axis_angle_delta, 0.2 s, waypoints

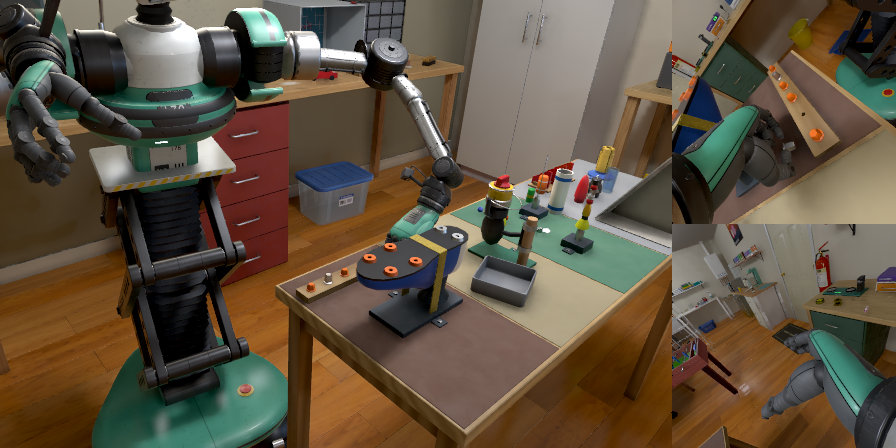R 527 -187 409, 63 56 -54, 70 -72 6, 96, tips 15 -12 123, 21 106 124, 4 106 125, -13 107 122, -28 104 102. L 403 383 18, 8 1 -100, -12 99 0, 10, tips 17 -30 106, 18 -65 107, 6 -43 73, -10 -40 65, -21 -39 59. Base. Camera 1136 -254 614, -75 47 -46, 51 86 5

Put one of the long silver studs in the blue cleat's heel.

right position: 0.0 0.0 0.0; rotation: -0.12 0.89 -0.45 0.1
left position: -0.1 0.0 -1.1; gripper: 1.2; thumb: 0.0 0.2 0.1; index: -0.1 -0.1 0.1; middle: 0.0 0.0 0.1; ring: 0.0 0.0 0.1; little: 0.0 0.0 0.1
base: 0.0 0.0 0.0
